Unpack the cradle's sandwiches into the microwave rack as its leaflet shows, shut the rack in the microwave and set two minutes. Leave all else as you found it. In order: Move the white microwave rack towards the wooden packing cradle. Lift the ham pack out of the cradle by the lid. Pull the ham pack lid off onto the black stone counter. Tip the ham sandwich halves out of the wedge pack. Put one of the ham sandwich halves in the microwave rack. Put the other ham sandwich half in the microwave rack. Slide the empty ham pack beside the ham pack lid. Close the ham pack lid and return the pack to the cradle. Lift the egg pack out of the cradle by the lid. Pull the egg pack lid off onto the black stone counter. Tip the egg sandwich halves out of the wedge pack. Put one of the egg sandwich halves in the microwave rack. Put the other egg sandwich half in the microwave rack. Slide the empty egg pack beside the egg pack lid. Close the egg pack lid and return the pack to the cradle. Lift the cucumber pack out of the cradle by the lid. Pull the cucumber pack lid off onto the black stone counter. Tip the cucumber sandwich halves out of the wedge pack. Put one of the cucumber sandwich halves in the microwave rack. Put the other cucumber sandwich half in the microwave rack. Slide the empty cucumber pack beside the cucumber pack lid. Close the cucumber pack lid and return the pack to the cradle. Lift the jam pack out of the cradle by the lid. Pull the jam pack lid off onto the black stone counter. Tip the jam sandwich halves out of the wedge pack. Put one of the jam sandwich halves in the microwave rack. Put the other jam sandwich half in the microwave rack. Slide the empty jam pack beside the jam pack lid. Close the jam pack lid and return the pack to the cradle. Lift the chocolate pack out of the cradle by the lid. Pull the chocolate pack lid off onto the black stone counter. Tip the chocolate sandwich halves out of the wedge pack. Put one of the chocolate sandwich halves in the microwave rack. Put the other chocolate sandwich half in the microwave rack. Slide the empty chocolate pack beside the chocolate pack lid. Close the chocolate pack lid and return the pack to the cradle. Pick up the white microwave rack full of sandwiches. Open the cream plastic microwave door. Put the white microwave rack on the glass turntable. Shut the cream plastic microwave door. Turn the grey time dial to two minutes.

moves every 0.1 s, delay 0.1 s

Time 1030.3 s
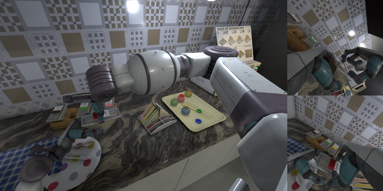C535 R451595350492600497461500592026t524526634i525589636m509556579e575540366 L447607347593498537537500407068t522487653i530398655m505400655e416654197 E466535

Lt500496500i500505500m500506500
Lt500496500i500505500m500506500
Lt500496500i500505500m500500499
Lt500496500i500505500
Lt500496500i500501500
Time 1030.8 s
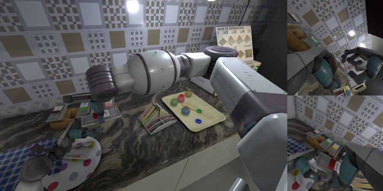C535 R451595350492600497461500592026t524526634i525589636m509556579e575540366 L447607347593498538538500407057t522482653i530404655m505404655e416654197 E466535

Lt499500500
Lt500487498i500510498m500505499
Lt502473494i500520496m501510498
Lt503462490i499527494m501514497
hold
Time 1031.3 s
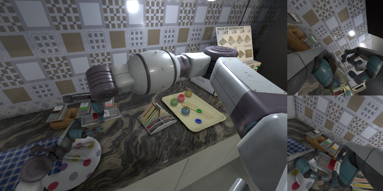C535 R451595350492600497461500592026t524526634i525589636m509556579e575540366 L447607347593498538538500407052t522478653i530405654m506405654e416654197 E466535

Lt503463490i499528494m500514497
L500500500
hold
hold
hold
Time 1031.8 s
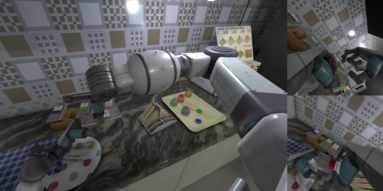C535 R451595350492600497461500592026t524526634i525589636m509556579e575540366 L447607347593498538538500407051t521478653i530406655m506406654e416654197 E466535

Rt501512497i502488496
Rt501500500i500499500
Rt500499500i500501500
hold
Rt500498500i500502500
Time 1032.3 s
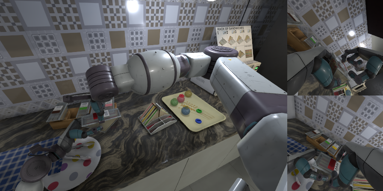C535 R451595350492600497461500592027t524526635i525589636m509556579e575540366 L447607347593498538538500407051t521478653i530406655m505406654e416654197 E466535

Ri500502500
Rt500497500i500504500m500499502
Rt500499499i499502499m500499507
Rm500498509
Rm499499509
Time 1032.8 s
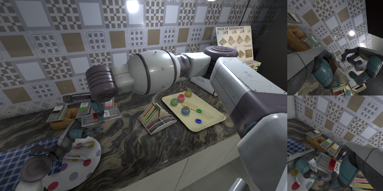C535 R451595350492600497461500592030t524523634i524593636m509554583e575540366 L447607347593498537537500407051t521478653i530406655m505406654e416654197 E466535

Rm499500507
Rm499501505
Rm500501503
hold
hold
R501500500501500498500
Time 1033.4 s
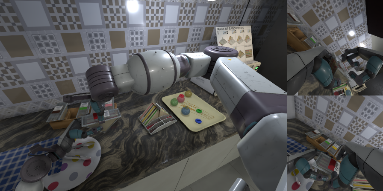C535 R451595350492600497461500592030t524523634i524593635m508554592e575540366 L447607347593498537537500407051t521478653i530406655m505406654e416654197 E466535

R502499500502500496500
R502499500502500495500
R501500500502500495500 Lt505462489i500527493
R501504499502500496500
R501508499
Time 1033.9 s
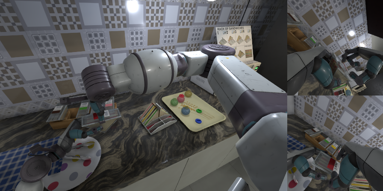C535 R452595350499600500461500592030t524523634i524593635m508554592e572538366 L447607347593498537537500407051t522478653i530406655m505406654e416654198 E466535

R501509500
R501508500500499499500e498500500
R501506500
R500505499500500499500i500500501
hold
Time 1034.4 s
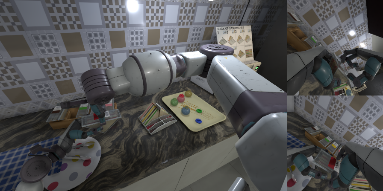C535 R452598350501600501461499592030t524523633i525592634m508554592e571538366 L447608347593499538538500407051t521478653i530406655m505406654e416654197 E466535

hold
Rt500502500
R501504499t500505500
hold
Rt500502500i500497500
Rt501509498i502488497m500500497
Rt502517495i503481494m500499496
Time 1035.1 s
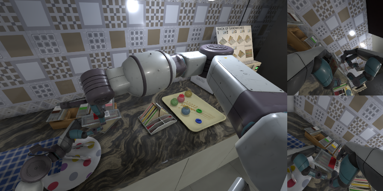C535 R452598350500600502461499592028t524525633i525592634m508554592e571538366 L447607347593499538538500407051t521478653i530406655m505406654e416654197 E466535

Rt502520494i503481494
Rt502521493i503481494m500500496
Rm500500496
Rm500500496
Ri503480494m500500496
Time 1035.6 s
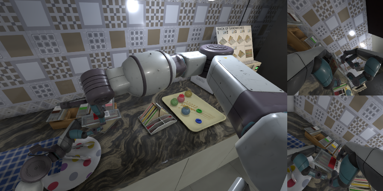C535 R452598350501600501461499592026t524526633i525590634m508554586e571538366 L447607347593499537537500407051t520478653i530406655m505406654e416654197 E466535

hold
Rm500500496
hold
R500500500m500501497
R500496500499500500500
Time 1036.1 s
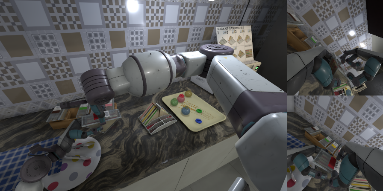C535 R452598350501600502461499592026t524526633i525590634m509554580e571538366 L447607347593499537537500407051t520478653i530406655m505406654e416654197 E466535

R500492500499500501500
R500490500499500502500
R502487502 L499501500499500504500
R506483504499500501500 L498502499497500507500
R513478509e519488495 L497500499495500512500
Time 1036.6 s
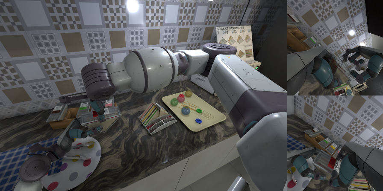C535 R453593351499600500461499592026t524526634i525590635m508555579e572537366 L447607347593502537537501407051t523478653i530406655m506406654e415653198 E466535

R519476516 L497501498493500515500
R522481531499501502500 L497498498493500517500
R522492543498501503500 L498499498493500517500
R521498551498501503500e539506489 L497499500493500517500
R520500553499501503500e535506489 L497499500493500517500
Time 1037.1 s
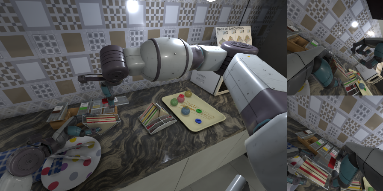C535 R462585365496600498462500592026t524526634i525590635m508555579e587535363 L445608346588530536537500407051t523478653i530406655m506406654e402647200 E466535

R520501553499502504500e533506488 L496499499492500517500
R520500552499502504500e528506489 L497499498492500517500
R521499552499502504500e524505490 L498498499493500517500
R520503552499502504500e519508492 L499502498493500516500
R520504552500502504500e518506492 L498498500495500513500
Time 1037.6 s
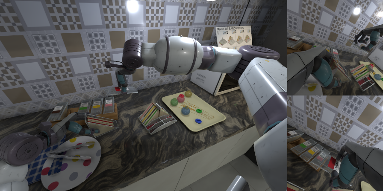C535 R472585392490599495464501593026t524526634i525590635m508555579e602538357 L443610346575559530538499407051t523478653i530406655m506406654e392638207 E466535

R519510549500501503500e512505494 L498499500496500509500
R516523541500501502500 L499500499497501506500
R512535533501501500500
R508546521 L500500500
R504550510502501498500
